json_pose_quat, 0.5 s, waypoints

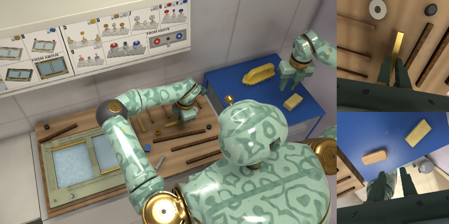R 400 -367 1059, 0 0 -100, -25 -97 0, 28. L 486 15 919, 12 0 -99, -99 -3 -12, 11. Base. Camera -158 325 1938, 55 -21 -81, -35 -94 1
{"right": {"position": [0.400, -0.367, 1.059], "rotation": [0.000, -0.992, 0.126, -0.001], "gripper": 0.028}, "left": {"position": [0.486, 0.015, 0.919], "rotation": [0.042, -0.718, 0.694, -0.044], "gripper": 0.011}, "base": [0.000, 0.000, 0.000]}

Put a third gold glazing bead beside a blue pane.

{"right": {"position": [0.399, -0.366, 1.060]}, "left": {"position": [0.449, 0.181, 0.943], "rotation": [0.040, -0.714, 0.699, -0.028], "gripper": 0.000}}
